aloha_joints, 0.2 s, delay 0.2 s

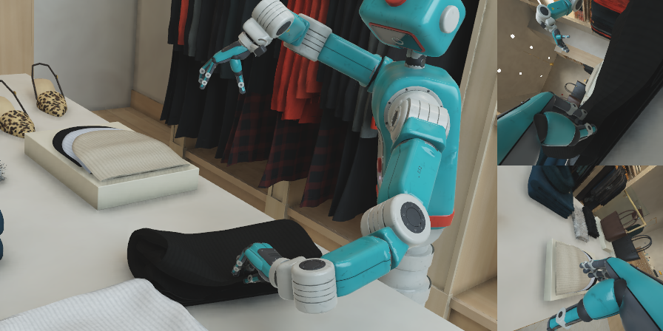R joints 117 8 -80 79 -109 94 -111, 414 36 252, 0 0 -100, 100 0 0, 63, tips 10 -8 81, 14 69 82, 3 70 83, -8 70 80, -19 69 68. L joints 18 56 22 44 119 -96 -107, 315 381 55, 51 -40 -76, -39 68 -62, 2, tips 10 -21 83, 14 -33 83, 3 -33 83, -9 -30 81, -18 -30 72. Torso joints 246. Camera 293 1312 580, 4 -94 -35, -99 -8 11
[0.321, 0.970, 0.391, 0.777, 2.079, -1.672, -1.863, 0.03, 0.010, -0.021, 0.083, 0.014, -0.033, 0.083, 0.003, -0.033, 0.083, -0.009, -0.030, 0.081, -0.018, -0.030, 0.072, 2.047, 0.137, -1.395, 1.381, -1.901, 1.635, -1.935, 1.00, 0.010, -0.008, 0.081, 0.014, 0.069, 0.082, 0.003, 0.070, 0.083, -0.008, 0.070, 0.080, -0.019, 0.069, 0.068, 0.246]

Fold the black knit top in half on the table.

[0.327, 0.967, 0.386, 0.768, 2.075, -1.672, -1.870, 0.00, 0.011, -0.029, 0.080, 0.014, -0.033, 0.082, 0.003, -0.037, 0.082, -0.010, -0.038, 0.082, -0.021, -0.038, 0.073, 2.046, 0.136, -1.395, 1.381, -1.901, 1.635, -1.936, 1.00, 0.010, -0.008, 0.081, 0.014, 0.069, 0.082, 0.003, 0.070, 0.083, -0.008, 0.070, 0.080, -0.019, 0.069, 0.068, 0.246]
